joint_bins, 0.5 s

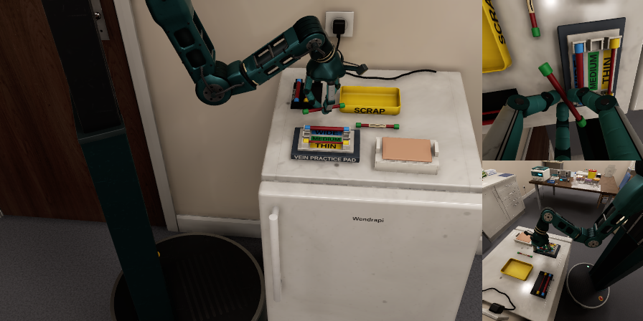R joints 17 11 113 23 -95 145, 451 -78 92, -6 -4 -100, -90 -43 7, 10, tips 0 -12 151, 14 8 153, -10 6 152. Torso joints 753. Base. Camera -78 -1205 987, 19 73 -66, 95 -31 -7

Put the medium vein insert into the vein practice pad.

152 129 128 101 134 170 0 128 128 128 128 128 128 128 128 128 128 128 128 128
